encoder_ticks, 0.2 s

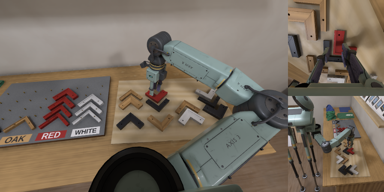R joints 76 97 -77 116 -78 98 -2, 633 -122 84, 0 1 -100, 70 -72 0, 35. Torso joints 620. Base. Head -8 50. Camera 232 -11 525, 64 -9 -77, -14 -99 0
2911,3151,1173,3373,1164,3164,2026,35,620,0,0,2048,1956,2616

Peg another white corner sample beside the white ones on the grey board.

2979,3153,1161,3321,1153,3166,1716,35,621,0,0,2048,1957,2616
